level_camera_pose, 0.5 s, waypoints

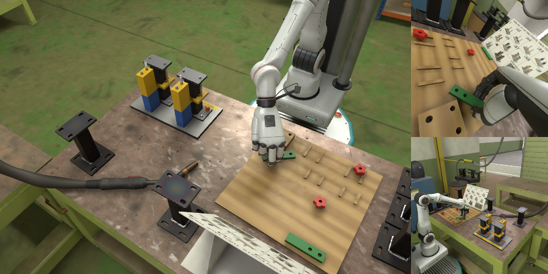R 191 951 728, 0 100 0, 4 0 -100, 25, tips 21 41 176, 34 87 178, 9 88 178, -14 61 79, -31 59 72. Base. Camera 981, -4 76 65, 100 5 0
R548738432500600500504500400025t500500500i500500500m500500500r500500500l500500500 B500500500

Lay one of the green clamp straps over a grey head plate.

R546738434500600500489500401010t502510498i499494499m499494498l501500501
